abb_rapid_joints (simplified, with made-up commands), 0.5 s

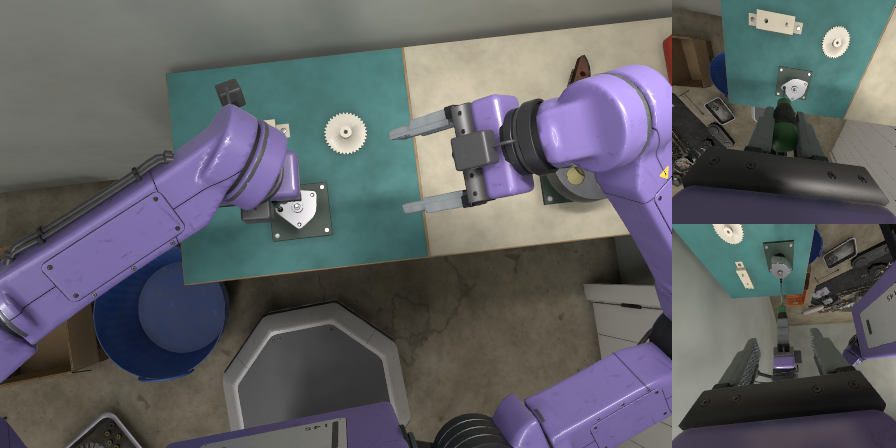R joints 101 76 115 107 105 106 100, 419 -227 326, 6 73 -68, -100 0 -9, 70. L joints 135 4 68 81 106 102 28, 439 -57 231, 0 1 -100, -11 -99 -1, 29. Torso joints 689. Camera 320 -127 930, 9 -1 -100, -19 -98 -1
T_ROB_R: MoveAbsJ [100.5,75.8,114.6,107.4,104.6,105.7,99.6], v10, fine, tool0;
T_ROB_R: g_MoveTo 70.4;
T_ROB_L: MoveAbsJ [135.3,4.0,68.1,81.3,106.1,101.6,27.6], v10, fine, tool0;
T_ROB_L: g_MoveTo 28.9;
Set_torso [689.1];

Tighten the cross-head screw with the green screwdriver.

T_ROB_L: MoveAbsJ [135.2,4.0,67.6,81.8,106.6,100.5,41.3], v10, fine, tool0;
T_ROB_L: g_MoveTo 19.1;
